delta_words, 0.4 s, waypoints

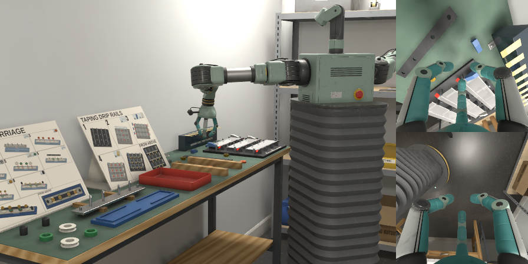R 759 387 2721, 2 100 -6, 86 2 51, 37, tips 0 -27 146, 23 14 147, -23 13 146. L 34 416 2512, -9 98 15, -80 -16 58, 38, tips 0 27 146, 23 -14 146, -24 -14 146. Base. Camera 505, 0 16 99, 100 0 0

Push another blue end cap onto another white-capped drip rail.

R right 0 open 1t500501500i500500500m500500500 L left 40 down 35 away 18 tipaway 1 ccw 7 close 1t500500500i500500500m500500500 B500500500
